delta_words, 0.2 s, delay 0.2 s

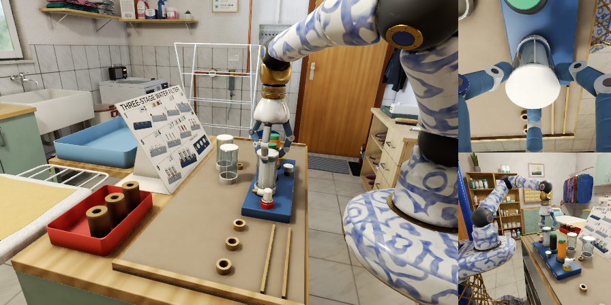R 111 265 659, 0 100 0, 65 0 -76, 51, tips 0 -34 146, 27 16 146, -30 17 146. Base. Camera 422, 1 37 93, 100 -2 0

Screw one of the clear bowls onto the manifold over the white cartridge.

R up 1 cw 11 close 15t500517495i481490492m519485492 B500500500
